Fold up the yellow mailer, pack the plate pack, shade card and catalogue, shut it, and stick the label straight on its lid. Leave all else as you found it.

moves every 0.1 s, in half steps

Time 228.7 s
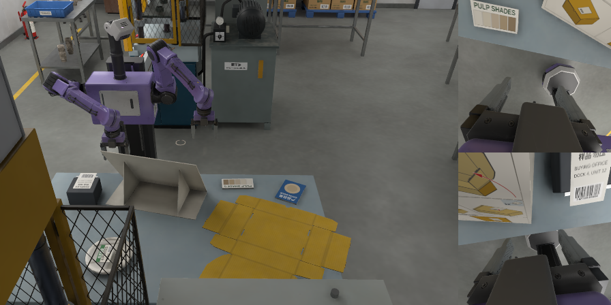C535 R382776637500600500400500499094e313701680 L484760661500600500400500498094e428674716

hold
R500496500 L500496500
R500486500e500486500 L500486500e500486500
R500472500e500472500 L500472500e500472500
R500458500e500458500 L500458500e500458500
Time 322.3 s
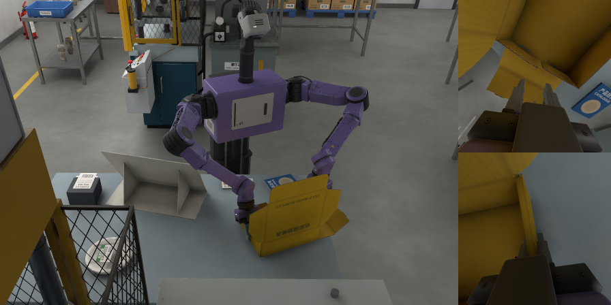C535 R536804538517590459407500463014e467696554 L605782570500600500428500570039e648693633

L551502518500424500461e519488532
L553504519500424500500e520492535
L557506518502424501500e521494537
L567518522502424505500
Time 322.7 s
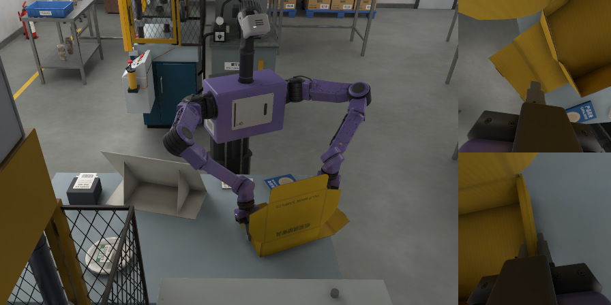C535 R536804538517590459407500463014e467697554 L615783574500600500404499528000e651691640

L578530527501424509500
L586540533500424511500
L586544533499428513500
L568552525500442511500e520526545
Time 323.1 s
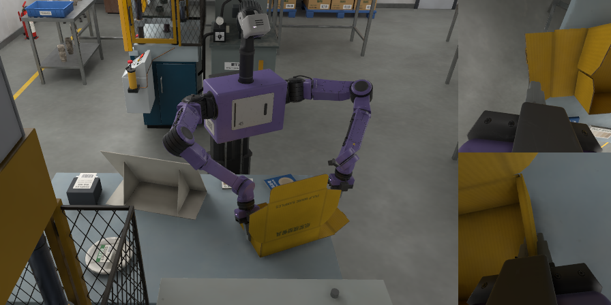C535 R536804538517590459407500463014e467696554 L629789580493600498402493480000e656693650

L546564515499462506500e510534517
L524574506501480503500e503536499
L509574499
L501554498
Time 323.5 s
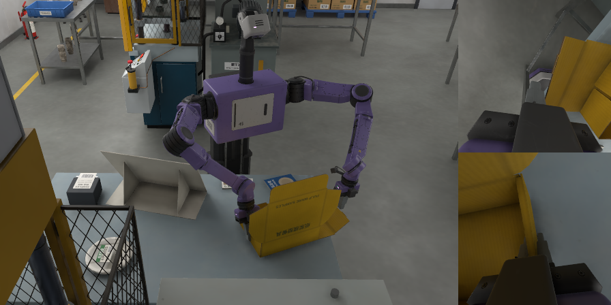C535 R536804538516590459407500463014e467697554 L635801582490599497408490463000e657700651

hold
hold
hold
hold
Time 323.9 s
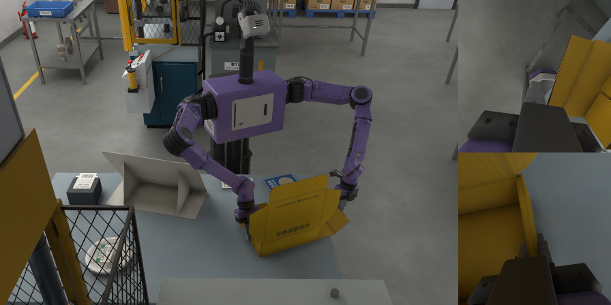C535 R536804538516590459407500463014e467697554 L635804582491600497408490463000e657701650

hold
L502502496
L502502494
hold
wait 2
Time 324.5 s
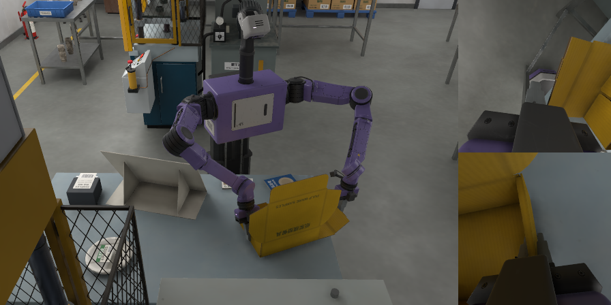C535 R536804538516590459407500463014e467697554 L635804582491600497408490463000e657701650

L488510493498500504500
L475518487496500509500
L468512484493500521500
L470496485488500532500
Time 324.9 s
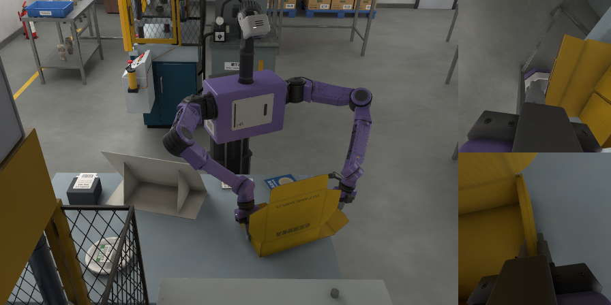C535 R536804538517590459407500463014e467697554 L631806580482598494409482464000e657703649

L471482485486500538500
L471476487484500537500
L470472485485500535500
L466472483487500536500
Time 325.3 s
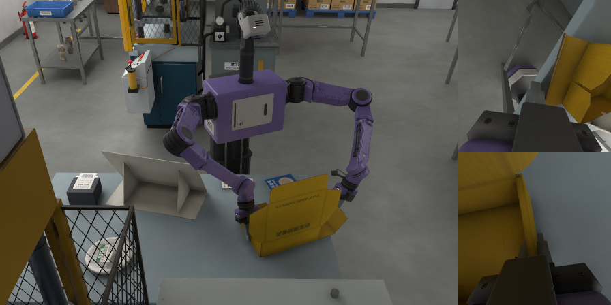C535 R536804538516590459407500463014e467697554 L625801578461591485416458467000e659706655

L464476482489500530500
L464480482492500523500
L464480482
L464476482498500504500e499498497
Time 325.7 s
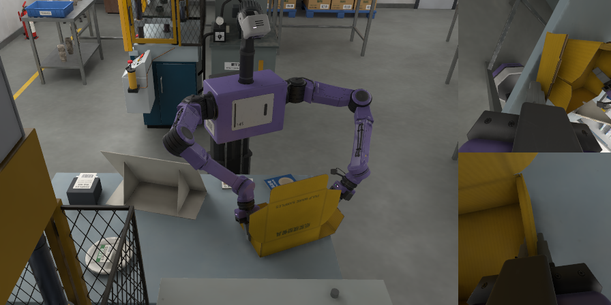C535 R536804538516590459407500463014e467697554 L619797575450584481422446469000e659708657

L462466482502500494500
L459460480505500489500
L457462479506500485500
L457470479506500485517
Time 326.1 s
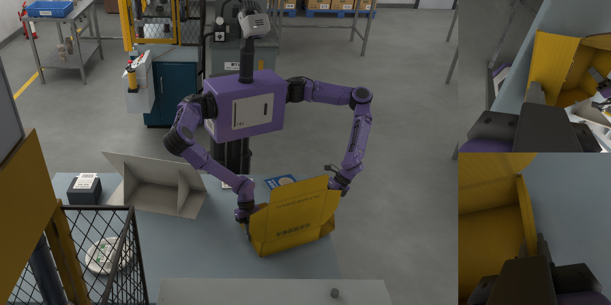C535 R536804538516590459407500463014e467696554 L612789573455588483418452468000e658704654

L457480479506500487500
L456490481505500489540
L456504481503500493529
L454514480502500496537
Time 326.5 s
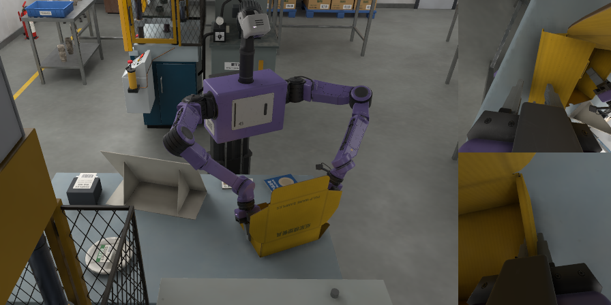C535 R536804538516590459407500463014e467696554 L604788569461591485416458466060e656699647

L439520474e479508454
L425522467501500498514
L427526466498498490500
L441530470493496482487
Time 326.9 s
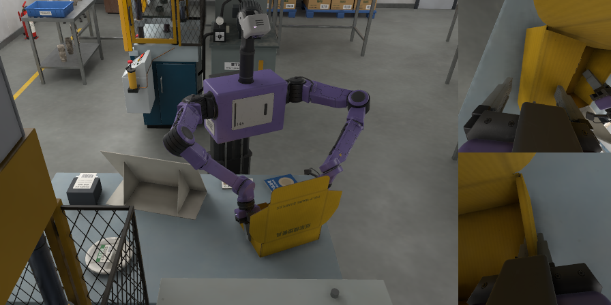C535 R536804538516590459407500463014e467697554 L592791564464592483415460466089e651700637

L467534479490494472500
L490536487491494466483e457468449
L509536493492494462500e450466448
L517536496494496458488e446468448
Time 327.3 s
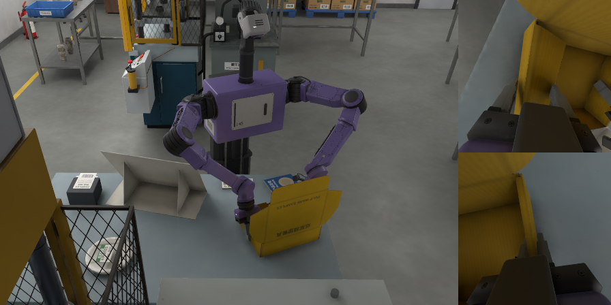C535 R536804538516590459407500463014e467697554 L590797563484596477409477464057e643694627

L519532497490496457500e443476449
L518530495486496457488e447486455
L517528492480496461500
L516526494479498469492
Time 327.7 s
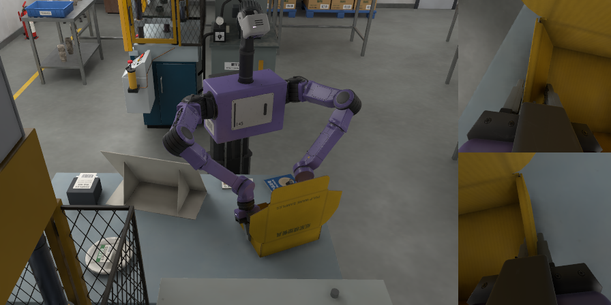C535 R536804538517590459407500463014e467697554 L593802562510594468407497463037e633690618

L514518497484500482500
L513510499492500492489
L514504502
L516502503
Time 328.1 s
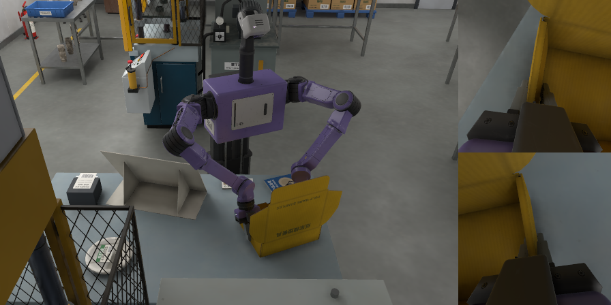C535 R536804538517590459407500463014e467697554 L594803562513592462407498464028e632691618

hold
hold
L512502498502500494490
L510502498502500496490
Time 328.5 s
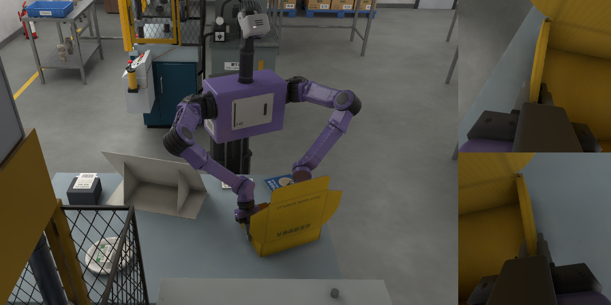C535 R536804538517590459407500463014e467697554 L595803563513592462407498464020e633691618

L507504499502500494490
L505504498
hold
hold
hold
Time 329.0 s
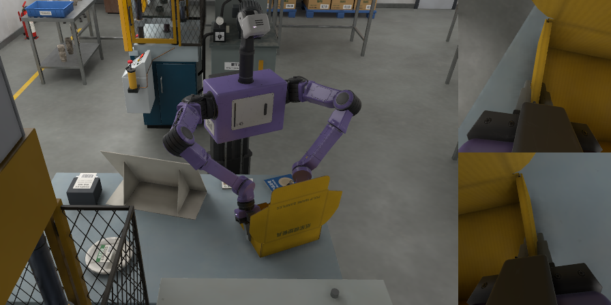C535 R536804538517590459407500463014e467697554 L595803563514592462407499464017e633691618

L503504497501500498490
hold
L500504496501500498495
hold
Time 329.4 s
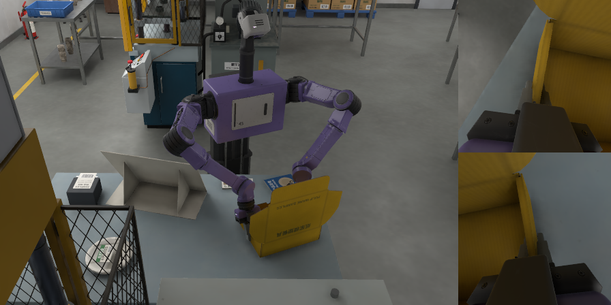C535 R536804538516590459407500463014e467697554 L596803563515592463407500463013e633691618

hold
hold
hold
L500508496498502499509
L502512496494502498500
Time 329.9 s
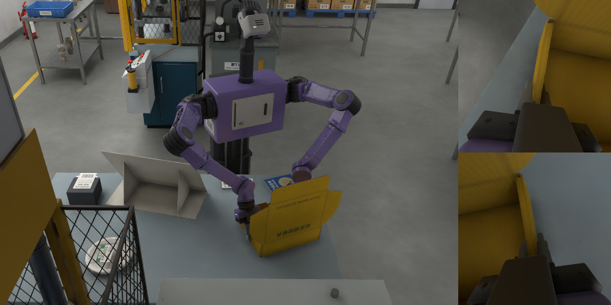C535 R536804538516590459407500463014e467697554 L596803563515591462407500463014e632691618

L503518497494500498500
L505524498494500498500
L505526498494500498500
L505528498494502498500
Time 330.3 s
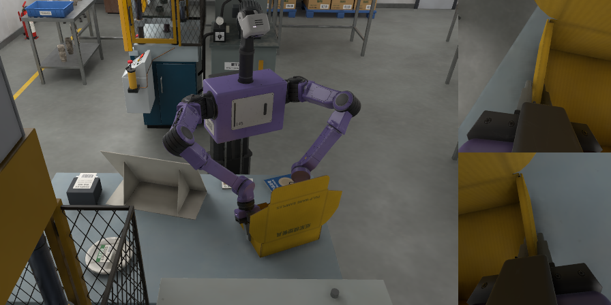C535 R536804538517590459407500463014e467697554 L596804563517590459407500463014e633692618

L507526499494502498500
hold
hold
hold
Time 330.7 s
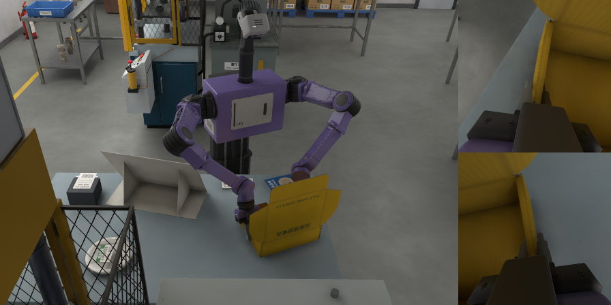C535 R536804538517590459407500463014e467697554 L596804563516590459407500463014e633692618

R502492496498500499521 L506504501494502498521
R502464496 L505480498
R502418494 L505436498
R498382499496500498525e459428519 L502392496494500498540e515426535
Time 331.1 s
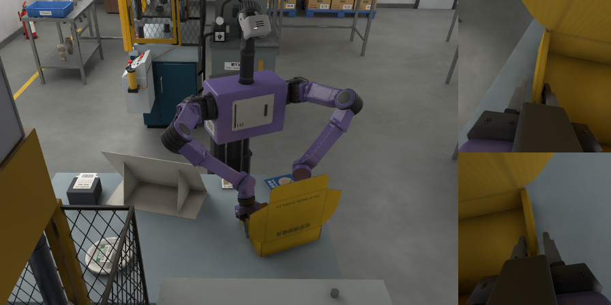C535 R536795537517590459407500463049e465692555 L597798562517589458407500464049e634689619

R483372504501494503500e446422529 L497370501498500499540
R463388506508486508500e428432536 L491376500501506498529
R423424506521472518500e401454547 L466416492511528496500
R387458510533458525500e382482556 L439460485518552493500
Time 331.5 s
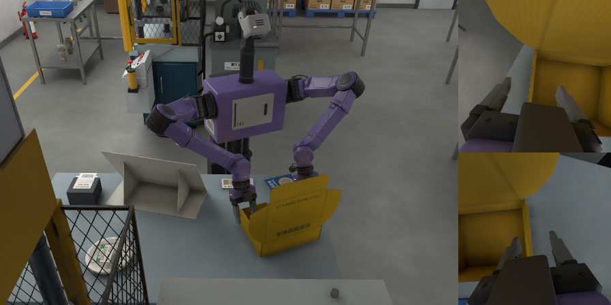C535 R527777538515593467412497453060e452680561 L594778562514590459404503473094e635675626

R363478515539448530500e378508561 L420488478525566493500
R356484516542444529534e389522561 L413496480527570492500
R356488510539444530500e409532554 L414496482527572492500
R358490495533448530500 L417496486525572491500
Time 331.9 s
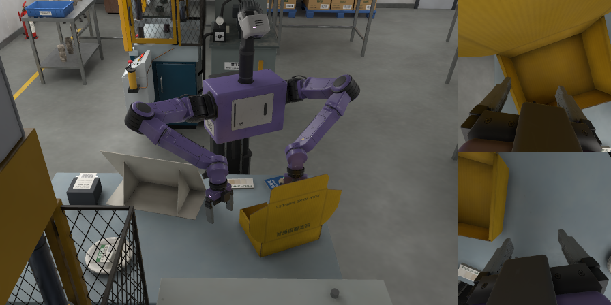C535 R501774540504600493434498425094e431683573 L578777558503596471402509518094e629675621

R362498471523454527500 L419498487525572493500e468538462
R368506447513458525500 L419498485525572493500e465542461
R368512432508460523500 L419496485527574492500e455548457
R369512426503460523500 L419496485527574492500e445548457
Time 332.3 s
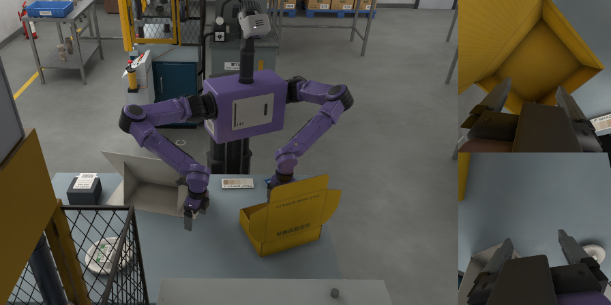C535 R477774531490600501457496410094e422689579 L564776556498599487421507561094e622682613

R369512426503462523500 L419496485525572491500e434550456
R370510427501462522500 L425496487523568492500
R369510426501462522500 L449496491515546496500
R369510426503462523500 L477498497507522499500
